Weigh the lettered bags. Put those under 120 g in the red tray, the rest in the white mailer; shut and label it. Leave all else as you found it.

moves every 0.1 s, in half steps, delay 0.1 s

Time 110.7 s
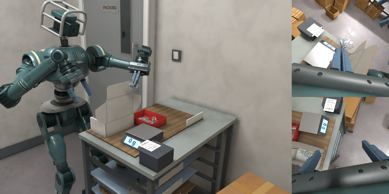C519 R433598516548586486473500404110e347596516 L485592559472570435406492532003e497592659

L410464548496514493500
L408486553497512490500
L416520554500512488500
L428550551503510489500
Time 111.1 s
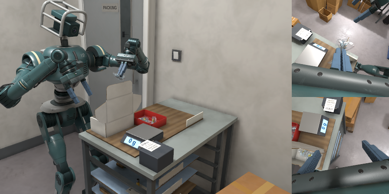C519 R433598516548586486473500404110e347596516 L467583569469569435409499542003e498590663

L447578540506508487500
L462598527507508484500
L475608517509506483500
L483610510511506482500
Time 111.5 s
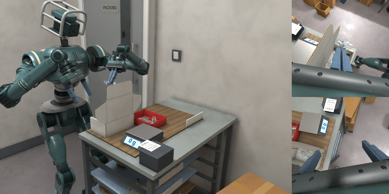C519 R433598516548586486473500404110e347596516 L454598577473575439412507548003e498595669

L490610506514504480500
L493612504516504479500
L497612502516502479500
L500608500514502480500
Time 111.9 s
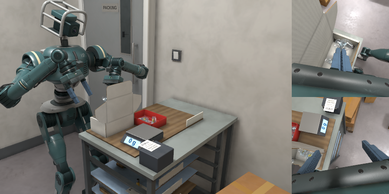C519 R433598516548586486473500404110e347596516 L452622579482583448416514552003e496603669

L499598498512500484500
L499586498509500488500
L499570498
L499554498502500499540
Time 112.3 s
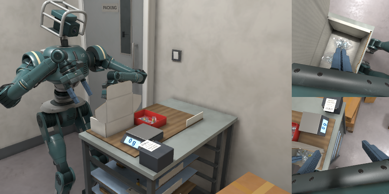C519 R433598516548586486473500404110e347596516 L452644579492589456418519554003e493610666

L501530497
hold
L500500500
hold
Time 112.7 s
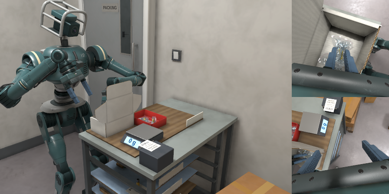C519 R433598516548586486473500404110e347596516 L451652578493590456418519554026e491613667

hold
hold
hold
hold
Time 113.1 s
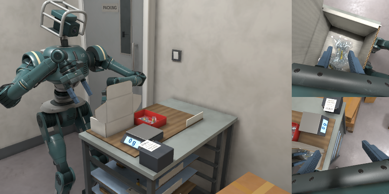C519 R433598516548586486473500404110e347596516 L451651578493590456418519554043e491613667

hold
hold
hold
hold
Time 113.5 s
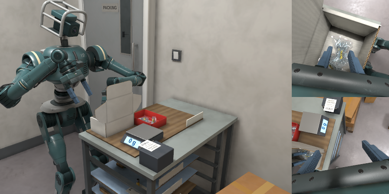C519 R433598516548586486473500404110e347596516 L451651578493590456418519554043e491613667

hold
hold
R479482503502496499500 L501470506e508480498
R458464508502494496500e457470493 L503438512502498499500e516464495
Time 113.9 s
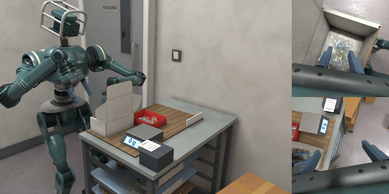C519 R433598516548586486473500404110e347596516 L451651578493590456418519554043e491613667

R451456508500496496500e452464493 L505420520503488501500
R459462505498500497500 L506422526506476503500
R477478504 L511430531509466504500
L513438530509464504500
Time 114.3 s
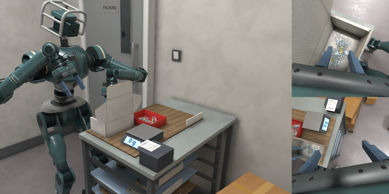C519 R424590518551585487475500403110e339591514 L452636582496591458413518547043e495606666

L515442526506464503500
L518442522505462504500
L521442516504462502500
L523444507504462502500
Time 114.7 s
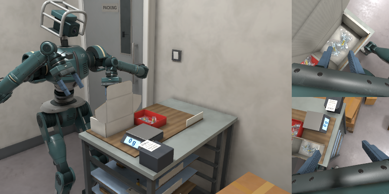C519 R423589518551585487475500403110e338591514 L456623588504592462403513522043e496599664

L528446504501462502500e509448492
L531448505498462501500e511438503
L534450510498462501500e509438511
L535452512497464502500e505444516
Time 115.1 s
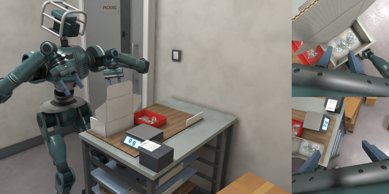C519 R423589518551585487475500403110e339591514 L461611590513593465401512494043e498589663

L538454517494464501500e505444529
L539458523494464501500e504452539
L537462532492464502500
L537466539492464502500e499472547
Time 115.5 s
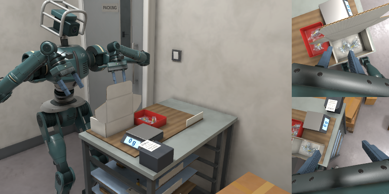C519 R423589518551585487475500403110e338591514 L469601593521592466406510467043e499577669

L537466543489464502500e498468559
L534466547488464503500e495474563
L531464542489468504500
L526464533490474503500
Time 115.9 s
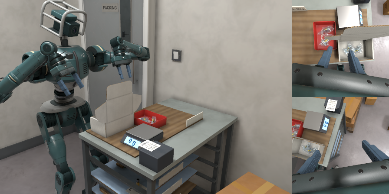C519 R423589518551585487475500403110e338591514 L476594603529589465418504443043e499572680

L516478519
L504492507498496501500
hold
hold
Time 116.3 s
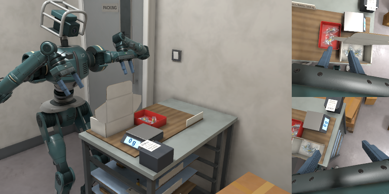C519 R423589518551585487475500403110e338591514 L480589607531588465425500433043e498570686

B499500501
B491502509
L500500500 B476504523
B461506537
B451508546
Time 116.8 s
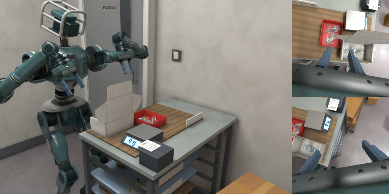C519 R425589522551585489478501403110e340591517 L479589613532588466427500431043e494570693

B451508547
B458507540
B472504526
B489502511
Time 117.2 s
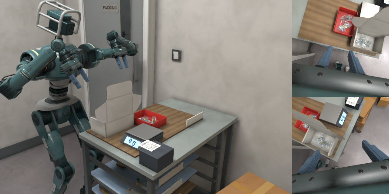C519 R426588547552585495491500400110e344591529 L468589644537588470437500422043e474570724

hold
hold
hold
hold
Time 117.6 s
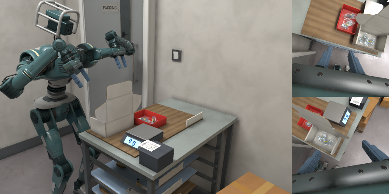C519 R427589549552585496493500400110e344591531 L467589647537588471438500421043e471570728

hold
hold
hold
R500506500e500508500 L500506500e500508500
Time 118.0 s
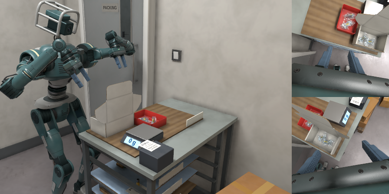C519 R427589549552585496493500400110e344591531 L467589647537588471438500421043e471570728

R500518500e500520500 L500520500e500520500
R500532500e500532500 L500532500e500532500
R500542500e498540501 L500542500e500540500
R500550500e494544501 L500548500e499542503
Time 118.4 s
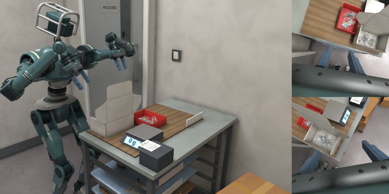C519 R427593550552585496493500400110e344595531 L467593648537588471438500421043e471574728

R500544500e496538500 L500542500e499538503
R500538500e499536498 L500538500e498536501
R500540500e500540500 L500542500e500542500
R500538500e500538500 L500538500e500540500
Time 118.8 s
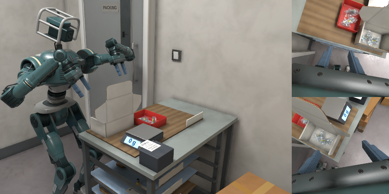C519 R427602550552585496493500400110e343603531 L467602648537588471438500421043e470583728

R500538500e500538500 L500536500e500538500
R500540500e500540500 L500540500e500540500
R500538500e502540499 L500540500e500540500
R500542500e500544500 L500542500e500542500
